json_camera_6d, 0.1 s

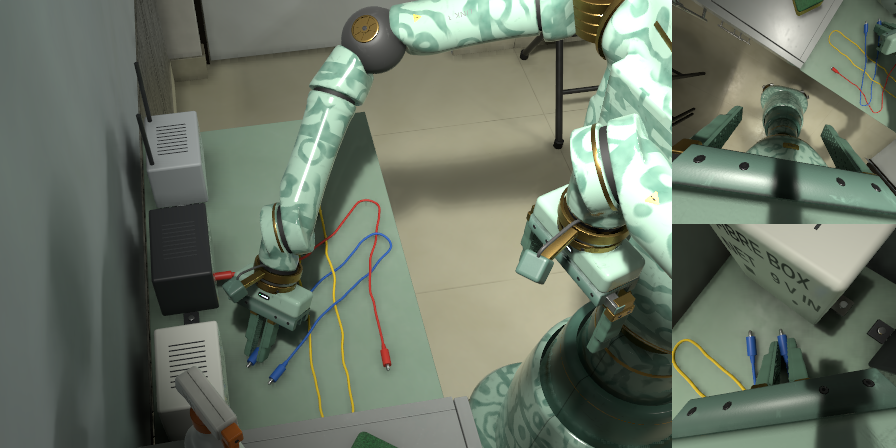R -118 188 1246, -24 87 42, -87 -39 31, 11. L 241 77 880, 0 62 79, -46 -70 55, 110. Base. Camera 1893, 0 -62 -79
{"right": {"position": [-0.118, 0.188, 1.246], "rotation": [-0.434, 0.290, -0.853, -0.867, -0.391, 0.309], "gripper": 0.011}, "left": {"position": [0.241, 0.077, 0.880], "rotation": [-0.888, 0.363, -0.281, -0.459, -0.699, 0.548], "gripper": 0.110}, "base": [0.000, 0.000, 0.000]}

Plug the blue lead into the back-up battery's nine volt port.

{"right": {"position": [-0.117, 0.190, 1.246], "rotation": [-0.433, 0.292, -0.853, -0.869, -0.385, 0.309], "gripper": 0.000}, "left": {"position": [0.241, 0.078, 0.880], "rotation": [-0.888, 0.363, -0.281, -0.459, -0.699, 0.548], "gripper": 0.110}, "base": [0.000, 0.000, 0.000]}
